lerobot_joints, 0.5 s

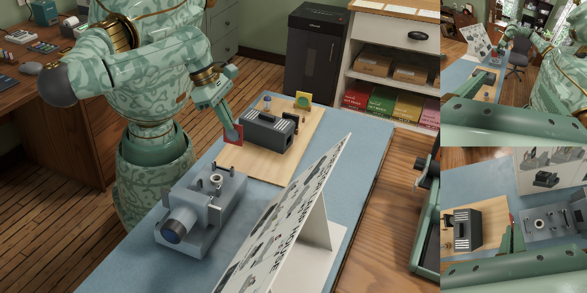R joints 121 68 -95 127 -128 95 27, 509 -283 178, 45 4 -89, 7 -100 -1, 3. L joints 22 108 7 125 -18 68 -92, 368 194 356, -1 -95 -30, -100 0 3, 110. Torso joints 216. Base. Camera 896 -989 737, -40 68 -62, 87 50 -1
{"right_j1.pos": 121.0, "right_j2.pos": 68.4, "right_j3.pos": -94.8, "right_j4.pos": 126.7, "right_j5.pos": -128.5, "right_j6.pos": 95.0, "right_j7.pos": 26.9, "right_grip.pos": 2, "left_j1.pos": 22.3, "left_j2.pos": 107.8, "left_j3.pos": 7.4, "left_j4.pos": 125.3, "left_j5.pos": -17.5, "left_j6.pos": 67.6, "left_j7.pos": -91.8, "left_grip.pos": 100, "t1.pos": 215.6, "forward.pos": 0.0, "left.pos": 0.0, "turn_left.pos": 0.0}

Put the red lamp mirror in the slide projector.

{"right_j1.pos": 117.8, "right_j2.pos": 75.1, "right_j3.pos": -95.8, "right_j4.pos": 127.4, "right_j5.pos": -129.5, "right_j6.pos": 91.0, "right_j7.pos": 23.2, "right_grip.pos": 0, "left_j1.pos": 22.3, "left_j2.pos": 107.8, "left_j3.pos": 7.4, "left_j4.pos": 125.3, "left_j5.pos": -17.5, "left_j6.pos": 67.5, "left_j7.pos": -91.7, "left_grip.pos": 100, "t1.pos": 215.6, "forward.pos": 0.0, "left.pos": 0.1, "turn_left.pos": 0.0}
